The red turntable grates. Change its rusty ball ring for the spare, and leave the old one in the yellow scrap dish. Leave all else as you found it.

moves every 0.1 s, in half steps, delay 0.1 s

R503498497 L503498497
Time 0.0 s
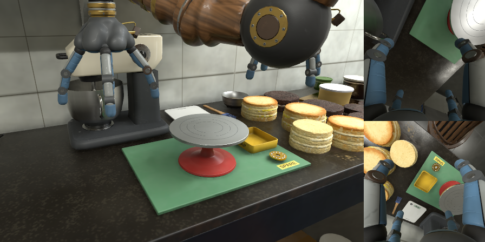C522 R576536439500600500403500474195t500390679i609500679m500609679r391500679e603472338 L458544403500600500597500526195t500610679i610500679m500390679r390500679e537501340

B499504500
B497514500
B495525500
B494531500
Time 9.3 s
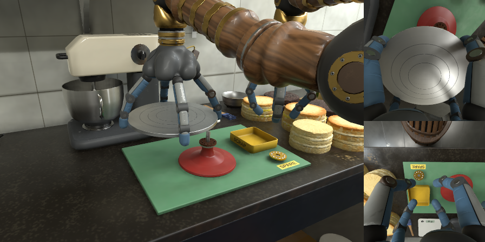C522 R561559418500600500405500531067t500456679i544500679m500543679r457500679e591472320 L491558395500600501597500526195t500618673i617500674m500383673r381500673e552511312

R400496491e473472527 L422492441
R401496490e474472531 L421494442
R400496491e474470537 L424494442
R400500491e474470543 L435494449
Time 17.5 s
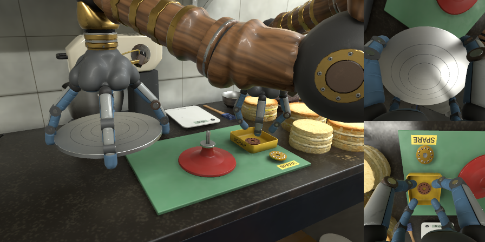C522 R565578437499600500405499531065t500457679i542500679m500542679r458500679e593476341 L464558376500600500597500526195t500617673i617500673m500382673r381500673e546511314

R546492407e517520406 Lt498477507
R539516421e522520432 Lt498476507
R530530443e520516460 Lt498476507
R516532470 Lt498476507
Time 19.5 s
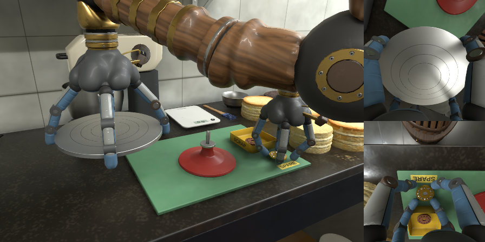C522 R574593420500600500405500531056t500461678i537500678m500537678r462500678e602484327 L464558376500600500597500526195t500617674i617500673m500382673r381500673e546510314

Rt500500501i501500502m500501502r498500502 Lt498476507
Rt500505501i495500501m500497501r504500501 Lt498476507
Rt500509501i497500501m500496501 Lt498476507
Rt500505500i495500500m500495500r505500500 Lt498476507
Rt500505500i495500500m500495500r505500500 Lt498476507
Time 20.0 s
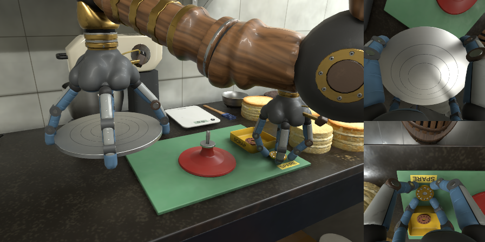C522 R574592420500600500405500531046t500468679i533500679m500534679r466500679e602484326 L464558376500600500597500526195t500617674i617500673m500382673r381500673e546510314

Rt500503499i497500499m500497499r502500499 Lt498476507
Rt500507497i493500497m500492496r507500497 Lt498476507
Rt500510495i488500494m500486493r512500494 Lt498476507
Rt500510495i486500493m500485493r513500494 Lt498476507
R503488497 Lt498476507
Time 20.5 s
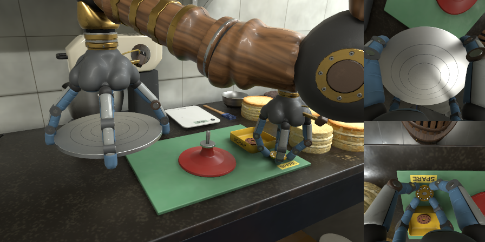C522 R574592420500600500405500531043t500470679i531500678m500532679r468500678e602484326 L464558376500600500597500526195t500617674i617500673m500382673r381500673e546510314

R501476499i487500494 Lt498476507r533501510
R497458497e480484493 Lt498476507m498529509
R489440497t500510496 Lt498476507
R465432494 Lt498476507
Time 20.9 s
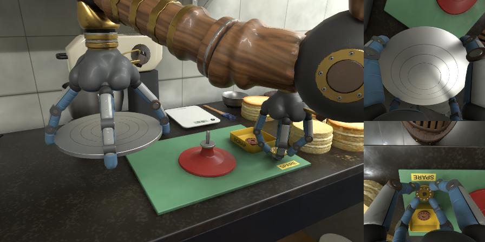C522 R573586420499600500405499530043t500470678i531500678m500532678r468500678e599481323 L464558376500600500597500526195t500617674i617500673m500382673r381500673e546510314

R441432494 Lt498476507
R424440493 Lt498476507m497529509
R417448492e460458515 Lt498476507
R414452492e459456518 Lt498476507
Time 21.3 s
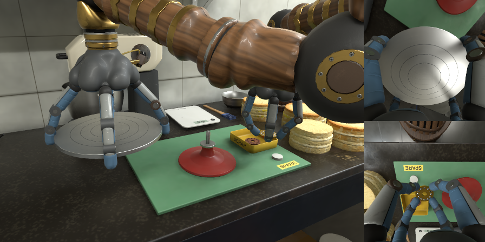C522 R559572419500600500405500530043t500470679i531500678m500532678r468500678e592474323 L464558375500600500597500526195t500617674i617500673m500382673r381500673e546510314

R411452491e464458519 Lt498476507
R410458490e468462524 Lt498476507
R409464488e469462531 Lt498476507i476502508
R410478490e473464538 Lt498476507
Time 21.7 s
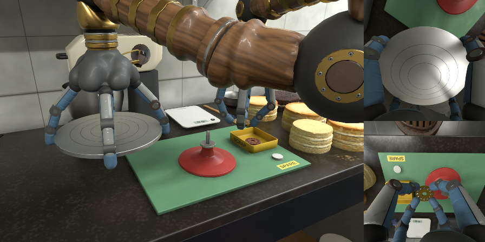C522 R539563417500600500405500531043t500470679i531500678m500532678r468500678e585465328 L464558376500600500597500526195t500617674i617500673m500382673r381500673e546510314

R416490490e475470547 Lt498476507
R437512493 Lt498476507
R462530494 Lt498476507
R483532496 Lt498476507
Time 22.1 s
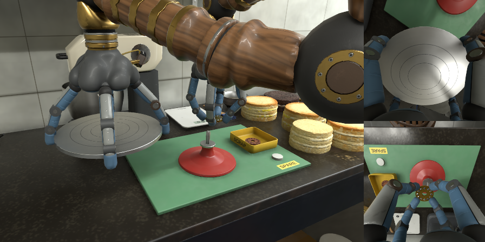C522 R522564416501600500405501531043t500470679i531500678m500532678r468500678e582461336 L464558376500600500597500526195t500617674i617500673m500382673r381500673e546510314

R499524499 Lt498476507i476501508
Lt498476507
R506502497 Lt498476507
Lt498476507
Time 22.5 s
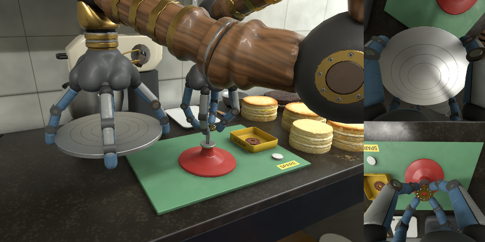C522 R520568415500600500405500531043t500470679i531500678m500532678r468500678e583462338 L464558376500600500597500526195t500616674i617499673m500382673r381499673e546510314

Lt498476507
Rt500510495m501485493 Lt498476507
R504500496 Lt498476507
R504502496 Lt498476507
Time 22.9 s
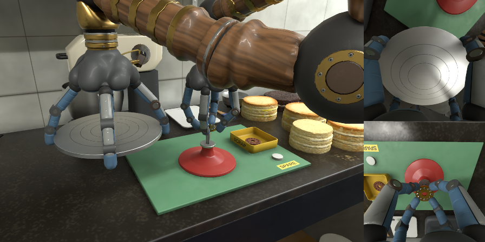C522 R520569415500600500405500531043t500470678i531500678m500532678r468500678e583463338 L464558376500600500597500526195t500616674i617499673m500382673r381499673e546510314

R504506496 Lt498476507
R504512499 Lt498476507
R504522499 Lt498476507
R503526497 Lt498476507
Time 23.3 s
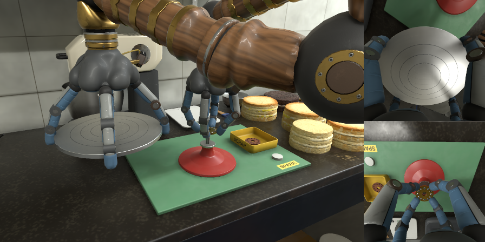C522 R521572415500600500405500531043t500470678i531500678m500532678r468500678e584464340 L464558375500600500597500526195t500616674i617499673m500382673r381499673e546510314

R503528497 Lt498476507
R503528497 Lt498476507
R504524499 Lt498476507
R504516496t500508497i491500496m501489496r509500497 Lt498476507
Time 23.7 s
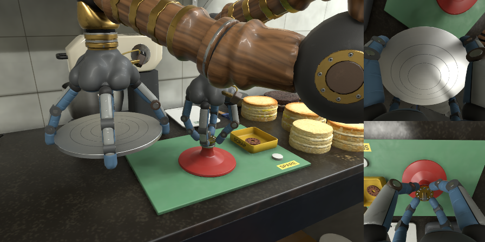C522 R521579415500600500405500531043t500470678i531500678m500532678r468500678e585466344 L464558376500600500597500526195t500616674i617499673m500382673r381499673e546510314

R503506497t500503499i497500499m500496499r503500499 Lt498476507
R503500497t500499500i501500500m500501500r499500500 Lt498476507m497530509
Rt500499500i501500500r499500500 Lt497476507
Rt500498500i502500500m500502500r498500500 Lt497476507
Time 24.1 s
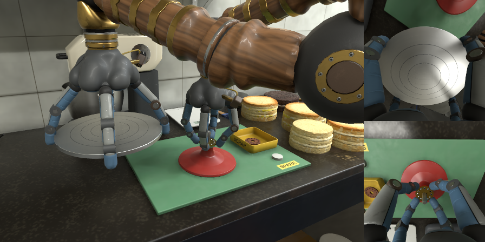C522 R521580415500600500405500531046t500468679i533500678m500534679r466500678e586466344 L464558375500600500597500526195t500616674i617499673m500382673r381499673e546510314

Rt500498500i502500500m500502500r498500500 Lt497476507
Rt500496500i504500500m500504500r496500500 Lt497476507
Rm500503500 Lt497476507
Rt500497500i503500500r498500500 Lt497476507
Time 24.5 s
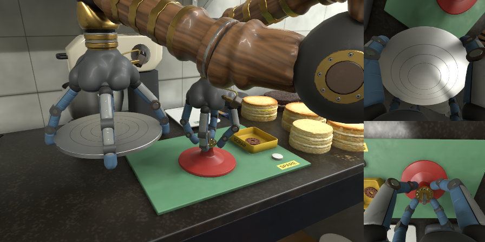C522 R521580415500600500405500531054t500464679i536500678m500537679r463500678e586466344 L464558376500600500597500526195t500616674i617499673m500382673r381499673e546510314

Rt500498500 Lt497476507
R504494499t500497500i503500500m500502500r498500500 Lt497476507
R504486499t500492500i508500500m500508500r492500500 Lt497476507
R503472497t500491500i509500500m500509500r491500500e489486494 L504494499t497476507
R503448497e483478481 L511494503t497476507
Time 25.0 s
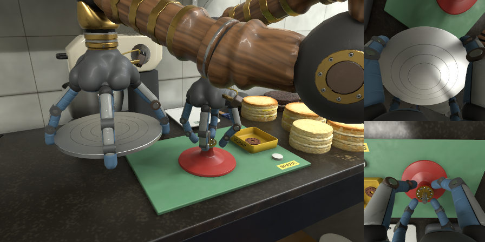C522 R521578415500600500405500530065t500458679i542500678m500542679r458500678e585465342 L464558376500600500597500526195t500616674i617499673m500382673r381499673e546510314

R509428498 L521494511t497476507
R535424500t500499500 L536492522t497476507
R566434502 L552492534t497476507
R595460506e508510452 L570492544t497476507
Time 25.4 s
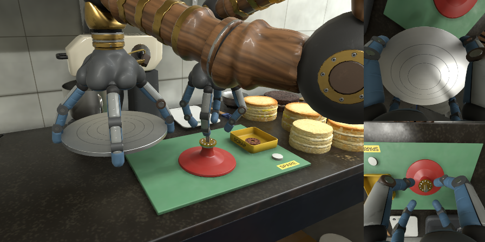C522 R525564415499600500405499530074t500453679i547500678m500547679r453500678e583463330 L469558379500600500596500526195t500616674i617499673m500382673r381499673e548511313

R610482508e515520462 L581492553t497476507
R616494508e521526470 L585494558t497476507i477502507
R619496509e524528476 L584496556t497477507
R617496507e525528483 L584494556t497477507
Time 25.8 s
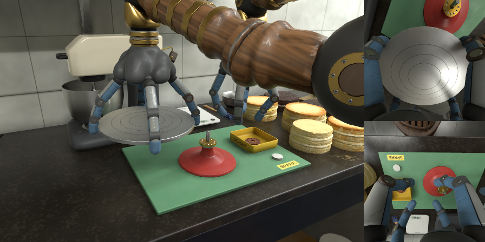C522 R548560417499600500405499530074t500453679i547500678m500547679r453500678e588468321 L487558392499600500596501526195t500616674i617499673m500382673r381499673e551511312

R614496507e525528486 L585492555t497477507
R616496508e524528491 L585492555t497477507r532502509
R614494507e524528497 L584494556t497477507
R603494506e523524501 L581494553t497476507
